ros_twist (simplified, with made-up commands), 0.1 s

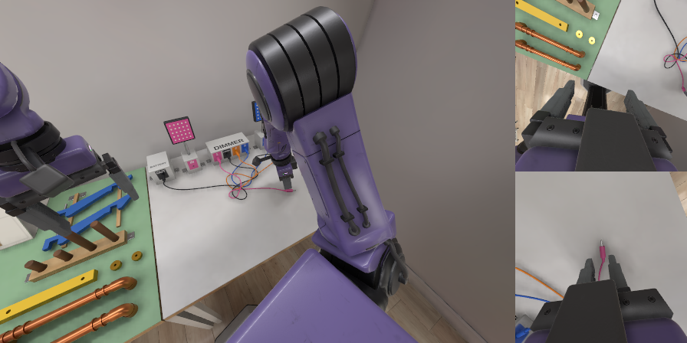R 356 -431 875, -15 -20 -97, -80 60 0, 28. L 422 41 1118, 0 0 -100, 0 -100 0, 94. Base. Head -42 46. Camera 110 -55 1380, 52 -47 -71, -67 -74 0

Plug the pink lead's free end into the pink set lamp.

right_twist: {linear: {x: -0.004, y: -0.002, z: -0.004}, angular: {x: -0.01, y: 0.00, z: -0.07}}
right_gripper: {position: 0.028}
left_twist: {linear: {x: 0.000, y: 0.000, z: 0.000}, angular: {x: 0.00, y: 0.00, z: 0.00}}
left_gripper: {position: 0.094}
cmd_vel: {linear: {x: 0.000, y: 0.000}, angular: {z: 0.00}}
head: {pan: 0.00, tilt: 0.00}
